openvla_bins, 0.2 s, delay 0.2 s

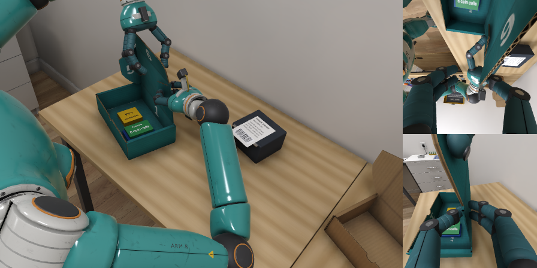R -95 -119 946, -51 -33 79, 84 -38 38, 3, tips 0 -16 145, 12 4 144, -12 4 146. L -121 -170 856, 26 93 25, 80 -35 48, 47, tips 0 34 146, 12 -30 147, -12 -30 147. Base. Camera 768, 8 -70 -71

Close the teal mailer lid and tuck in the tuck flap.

128 128 128 128 128 128 0 128 130 127 128 128 128 128 127 128 118 140 133 128 128 128 85 128 127 128 128 128 128 128 128 128 128 128 128
